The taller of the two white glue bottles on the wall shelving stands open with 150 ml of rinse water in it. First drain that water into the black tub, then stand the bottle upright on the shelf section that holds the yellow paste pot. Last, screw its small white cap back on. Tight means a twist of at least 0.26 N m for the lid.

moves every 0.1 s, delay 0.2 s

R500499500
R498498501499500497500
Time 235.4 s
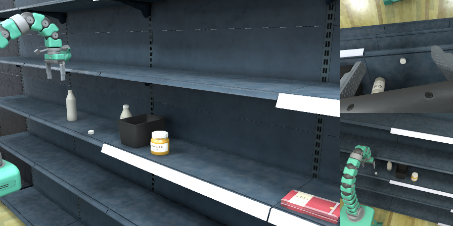C512 R350542677500600501421499561110e306484639

R497497504498500492500
R494495510495499485500
R492494516493498477500
R490493520492497473500
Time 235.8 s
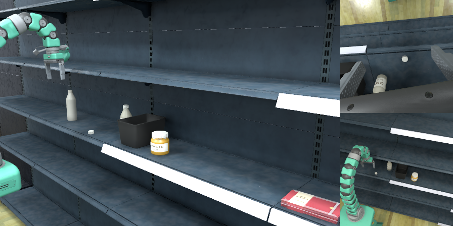C512 R349541679511599498421511560110e298483642

R490491519492496471500
R491492519492494471500
R490492520492493471500
R490491519491492472500
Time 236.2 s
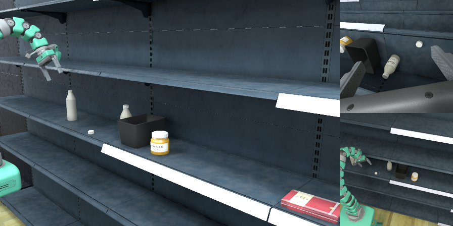C512 R345538687551585488430549553110e271488653

R489489521491490472500
R489491522491489474500
R490491521491488474500
R488490521490487475500
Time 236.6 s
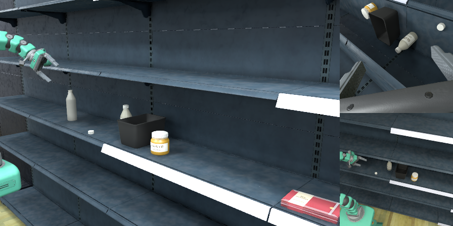C512 R341535695582556487451580536110e247504660

R487489521489486475500e467541498
R486489523489485476500e474534491
R485490524488484476500e479530489
R485489523487484477500e483528488
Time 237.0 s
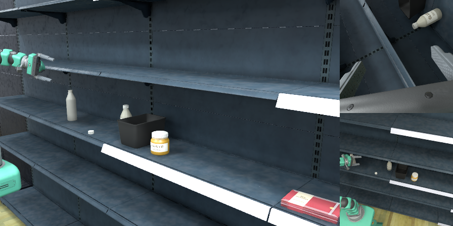C512 R337531704598521499480597516110e233521660

R484490523486485479500e487524488
R484490523485485479500e491520488
R483491524484484480500e494516487
R482491524483484481500e497510487
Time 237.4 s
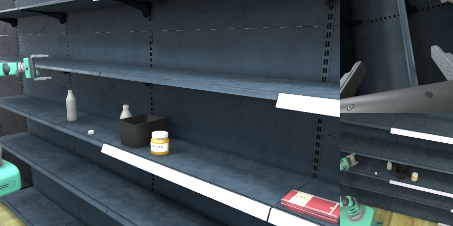C512 R330527714597490520512599494110e227532655

R481491524482485482500e500505488
R482493525481485482500e503503488
R482494524480486483500e504501489
R485496520483489487500e504499492
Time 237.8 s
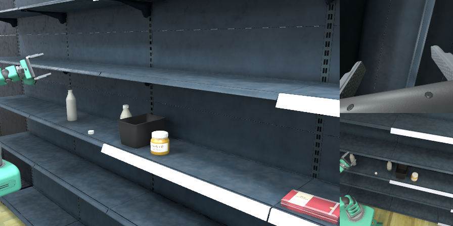C512 R323525724584473546542587475110e227536650

R491497511491494493500e503498495
R497497505496498497500
R498497503497499499500
R499498501497499499500e505489496
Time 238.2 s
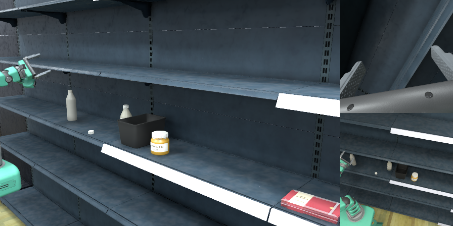C512 R319524730575472560555576466110e228535648

R501498499497500498500e515471492
R501498500497500498500e525459490
R499498502498499498500e533458490
R497498503499498498500e533466492
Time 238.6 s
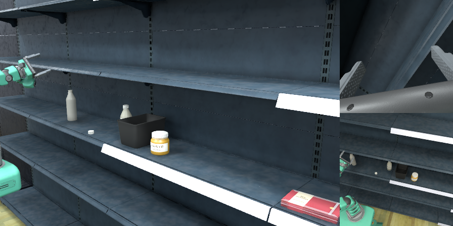C512 R319524731574473562557573463110e234525645

R496498504498498499500
R496498504498498499500
R497498503498498498500e495505500
R498499502498498498500
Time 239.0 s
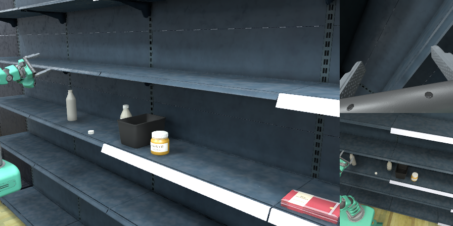C512 R317523732571473565560571463110e242516643

R498499502497499498500
R498498502497499498500
R498498503497499498500
R498499503497499498500e503497498
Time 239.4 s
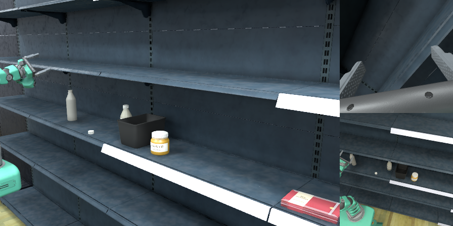C512 R317523733569474567563567461110e240518643

R494499509490496494500e511490494
R488499517482493490500e509490492
R484499521476492488500e499495493
R482500523474492487500e495496496
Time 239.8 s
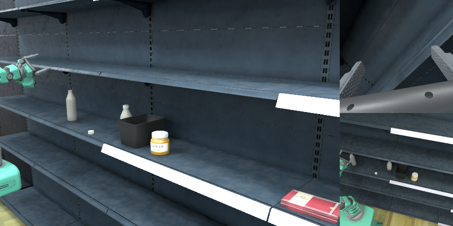C512 R314523737563478574570556456110e243515641

R483500522473493488500
R484501522471494488500
R485501519473496490500
R488500516477497492500
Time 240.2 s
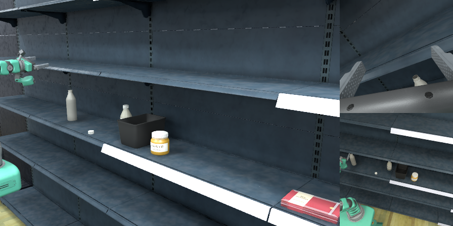C512 R307524747553499585582523448110e240513642

R490500513483498494500
R495500508489498496500
R497499505494498498500
R499499501
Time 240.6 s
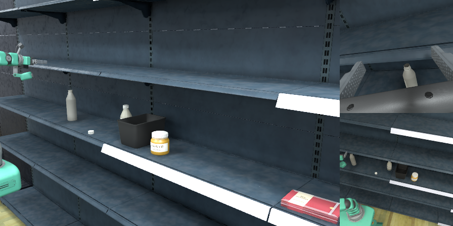C512 R302524752552516584585501447110e237512646

hold
hold
hold
hold
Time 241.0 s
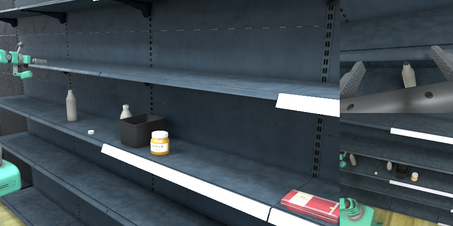C512 R302524752551517584586500448110e238511646

hold
R499498500
hold
hold
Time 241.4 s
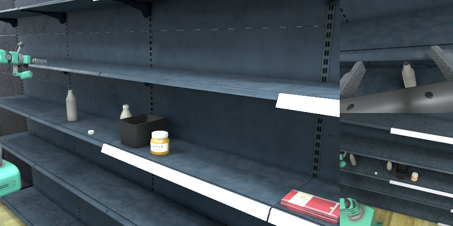C512 R302524752551517584586500448110e238511646

hold
R500500500
R500503500e500505501
R500508500e500511501
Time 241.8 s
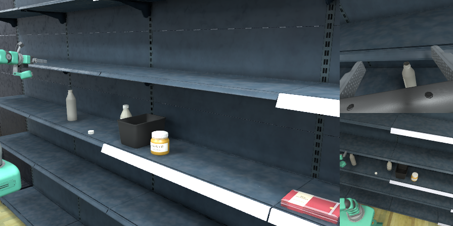C512 R302524752551517584586500448110e238511646

R500514500e500516500
R500518500e500519500
R499522500e500521500
R499525500e500523500
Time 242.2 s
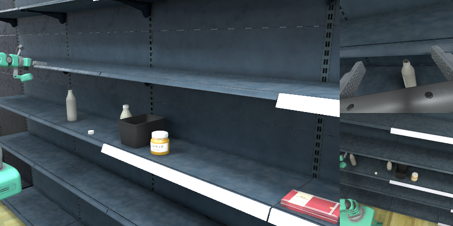C512 R302530752551517584586500448110e238517646

R500525500e500524500
R500522500e500523501
R500521499e500522500
R500521499e500522500
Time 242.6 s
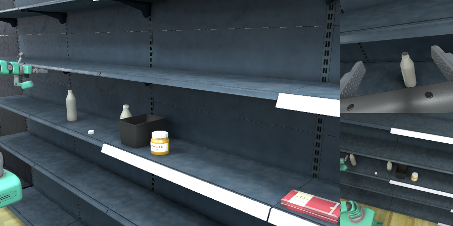C512 R302541752551517584586500448110e237527646

R500520500e500521501
R500520500e500521501
R500520500e500520500
R500518500e500519500
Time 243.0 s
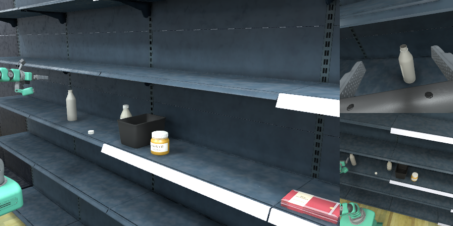C512 R302550752551517584586500448110e237536646

R500516500e500518500
R501517499e500519500
R500518500e500520500
R500519500e500520500
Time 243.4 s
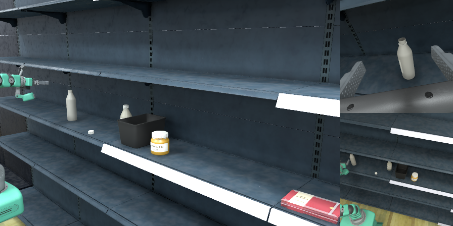C512 R302558752551517584586500448110e237544646

R500519500e500520500
R500517499e500519500
R500518500e500519500
R500517500e501518500
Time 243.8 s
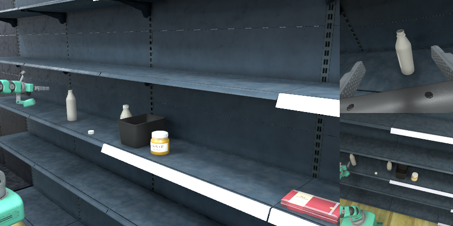C512 R302566752551517584586500448110e237552646

R499518500e500519500
R500519499e500520500
R500519500e500520500
R500518500e500519500
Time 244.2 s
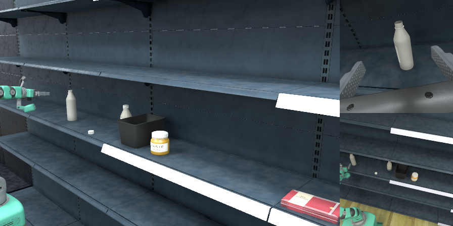C512 R302575752551517584586500448110e237561646

R499517500e500518500
R500516500e500518500
R500512500e501517500
R500507499e501512499
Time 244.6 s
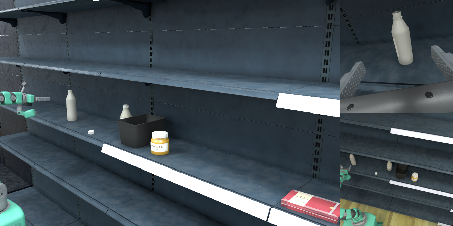C512 R302583752551517584586500448110e237569646

R500503499
R500500500
hold
hold
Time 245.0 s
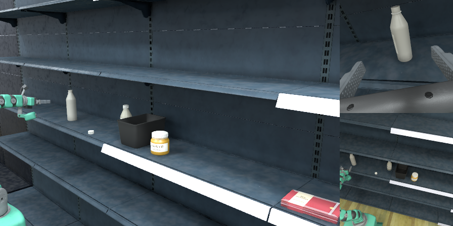C512 R302585752551517584586500448110e238572646

hold
R504502505
R510504512
R517508522
R522511529
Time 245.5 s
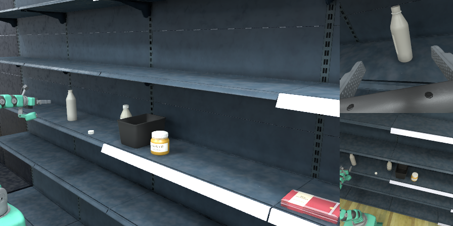C512 R304586755551517584585500448110e239571649

R526513533
R525512531
R523512528500500501500
R518508522
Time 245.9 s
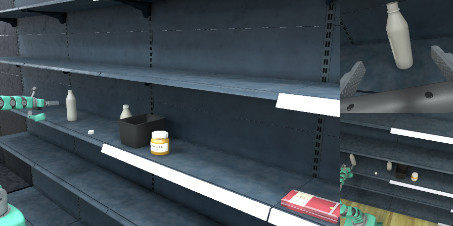C512 R314591768551518584585500448110e249571663

R512505516
R507502510
R503500503
hold
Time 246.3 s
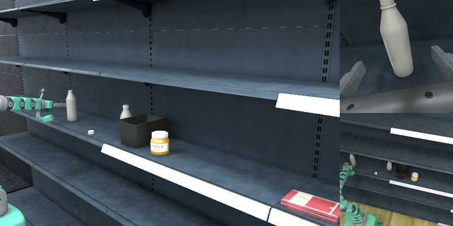C512 R319594776551518584585500448110e255571671

hold
hold
R504501507500500500484
R509503517
R517506528
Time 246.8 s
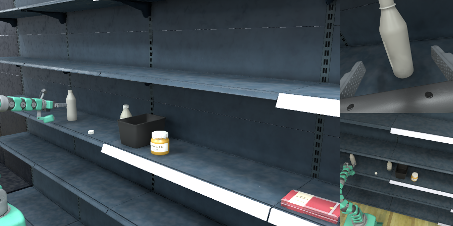C512 R320594776551518584586500448110e256571672

R522507535
R523506537
R522505534
R518503529501499499500
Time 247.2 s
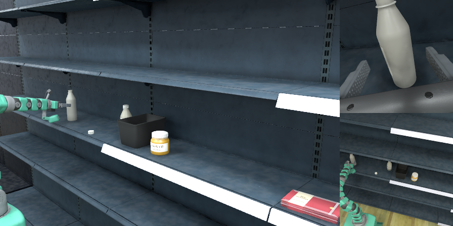C512 R327597789552518584585500448094e263577686

R514501523
R509500515
R505499510
R502499505
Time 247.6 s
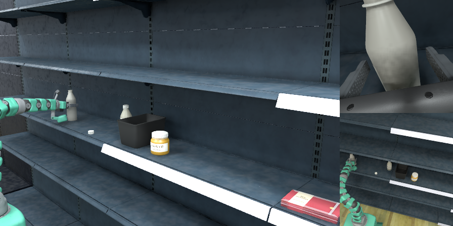C512 R334599800552517584585499447094e270584695

hold
hold
hold
R499498500500500500497
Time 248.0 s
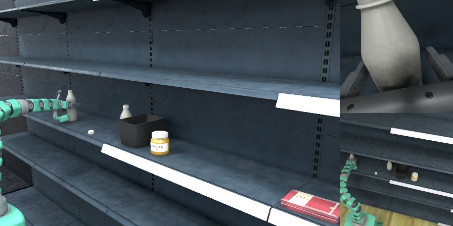C512 R335599802552517584585499448094e271585696

hold
hold
R500499499500500500497
hold
